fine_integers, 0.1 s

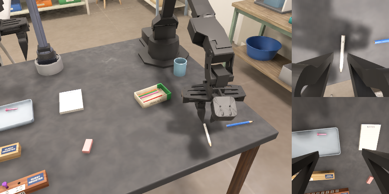R 235 -62 184, -3 4 -100, -3 100 4, 66. L 518 411 50, 1 1 -100, 32 95 1, 21. Camera 904 111 513, -74 24 -63, 32 95 -2
23462,-6227,18432,467,-31150,-595,6600,51803,41086,5043,5072,30961,94,2100

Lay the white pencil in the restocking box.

23463,-6225,18413,468,-31143,-576,6600,52123,41335,4455,4990,30979,83,2074
